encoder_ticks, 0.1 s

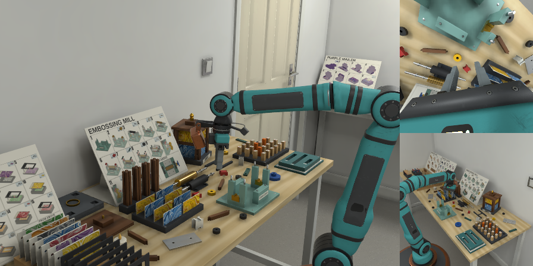R joints -8 -16 115 5 79 -22, 493 80 137, 1 9 -100, -49 87 7, 38. Base. Camera -57 1508 756, 38 -87 -31, -91 -41 2
1959,1870,3355,2108,2949,1795,38,0,0,2048

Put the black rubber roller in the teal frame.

2019,1922,3340,2145,2904,1458,44,0,0,2048
